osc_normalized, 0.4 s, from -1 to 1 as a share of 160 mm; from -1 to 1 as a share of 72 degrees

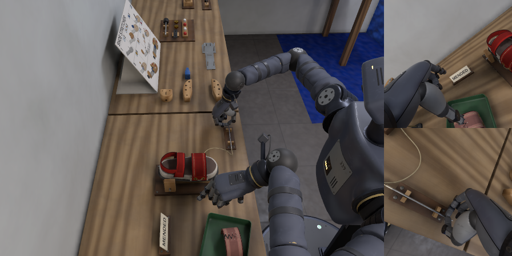R 397 -370 13, -44 0 -90, 90 -3 -44, 0, tips 18 38 107, 20 52 109, 7 45 63, -10 43 56, -22 42 51. L 460 94 193, 17 1 -98, -98 -5 -17, 71, tips 15 13 123, 15 -104 124, 6 -43 74, -10 -40 66, -22 -39 60. Base. Camera 525 586 986, 2 -69 -72, -100 -2 0

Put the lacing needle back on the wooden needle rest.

[0.000, 0.000, 0.000, 0.000, 0.000, 0.000, 0.70, -0.006, -0.085, 0.007, -0.013, 0.102, 0.000, 0.000, -0.006, 0.032, 0.001, -0.008, 0.010, 0.004, -0.013, 0.018, 0.000, 0.000, 0.000, 0.000, 0.000, 0.000, -0.49, 0.000, 0.000, 0.000, 0.000, 0.000, 0.000, 0.000, 0.000, 0.000, 0.000, 0.000, 0.000, 0.000, 0.000, 0.000, 0.000, 0.000, 0.000]
